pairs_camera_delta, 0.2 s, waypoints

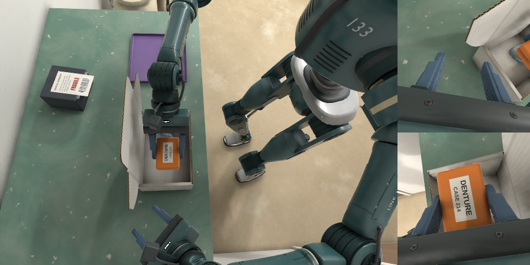R -82 56 633, -3 88 48, -100 1 -8, 61. L -117 205 539, -64 -23 73, 62 -71 32, 54. Base. Camera 744, 8 -36 -93

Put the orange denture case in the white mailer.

R: position x=-1 y=+1 z=+3 rotation rx=+0.0 ry=+0.0 rz=+0.0 grip=-12 | L: position x=+0 y=+0 z=+0
